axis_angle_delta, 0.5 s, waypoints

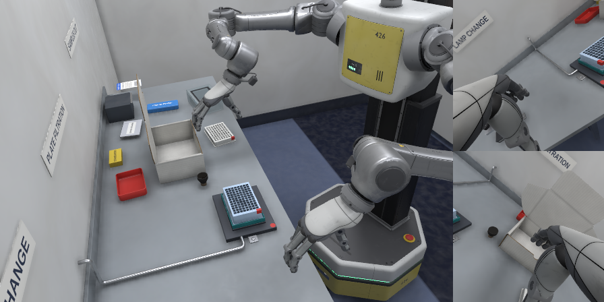R 607 -184 136, 1 0 -100, 97 -24 0, 104, tips 7 -24 127, 25 125 127, 7 126 128, -12 126 123. L 710 393 131, 1 0 -100, -95 31 -1, 104, tips 9 11 133, 25 -111 135, 6 -113 135, -11 -114 131. Base. Camera 1092 748 769, -39 -72 -58, -85 53 -9

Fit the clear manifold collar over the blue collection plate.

right position: -5.3 -14.0 -0.1; rotation: -0.07 0.24 0.97 1.7; thumb: 0.0 0.5 0.1; index: 0.0 -0.3 0.1; middle: 0.0 -0.2 0.0; ring: 0.0 0.1 0.0
left position: 0.0 -0.1 0.1; rotation: 0.99 -0.09 0.11 0.1; thumb: 0.0 0.0 0.0; index: 0.0 -0.1 0.0; middle: 0.0 0.0 0.0; ring: 0.0 0.0 0.0
base: 0.0 0.0 0.0
